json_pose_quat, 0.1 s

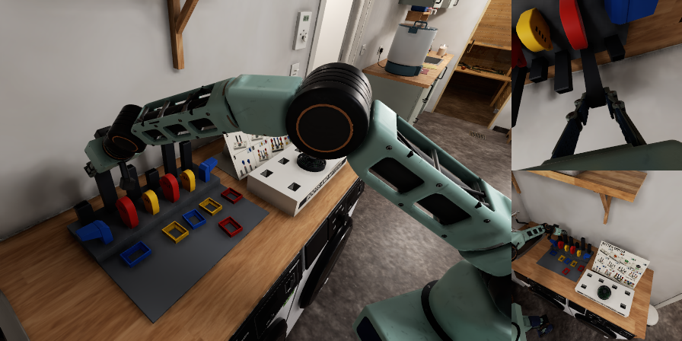R 587 639 183, 60 43 -67, -59 81 0, 33. Base. Camera -52 450 604, 76 -29 -58, -29 -95 9
{"arm": {"position": [0.587, 0.639, 0.183], "rotation": [0.386, -0.282, 0.870, 0.123], "gripper": 0.033}, "base": [0.000, 0.000, 0.000]}

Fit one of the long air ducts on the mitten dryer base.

{"arm": {"position": [0.587, 0.639, 0.190], "gripper": 0.000}}
